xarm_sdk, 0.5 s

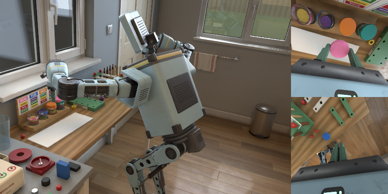R 438 -390 255, 0 0 -100, -17 -99 0, 3. L 499 426 153, 0 0 -100, 28 -96 1, 57. Base. Camera -787 1291 832, 54 -75 -39, -78 -61 9
right.set_servo_cartesian([438.4, -389.9, 255.1, -179.8, -0.1, -9.9])
right.set_gripper_position(23)
left.set_servo_cartesian([498.6, 425.6, 153.0, 179.7, 0.0, 16.1])
left.set_gripper_position(444)
base.move(0.0, 0.0, 0.0)

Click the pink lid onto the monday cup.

right.set_servo_cartesian([438.4, -389.9, 255.0, -179.9, -0.1, -9.9])
right.set_gripper_position(50)
left.set_servo_cartesian([513.9, 547.5, 166.7, 180.3, -0.1, 16.1])
left.set_gripper_position(393)
